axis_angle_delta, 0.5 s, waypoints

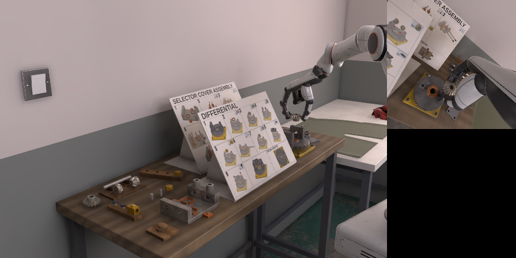R 733 -327 1003, -1 0 -100, 97 23 -1, 46, tips 22 34 176, 33 101 178, 9 102 178, -15 61 80, -31 60 72. Base. Camera -336 1007 1457, 77 -57 -29, -60 -80 -2

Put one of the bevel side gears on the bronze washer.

position: -1.1 2.9 -2.0; rotation: 0.23 0.22 -0.95 0.3; gripper: 3.2; thumb: 0.1 1.6 -0.3; index: -0.1 -0.8 -0.1; middle: 0.0 -0.9 -0.2; ring: 0.0 0.0 0.0; little: 0.1 0.0 0.0
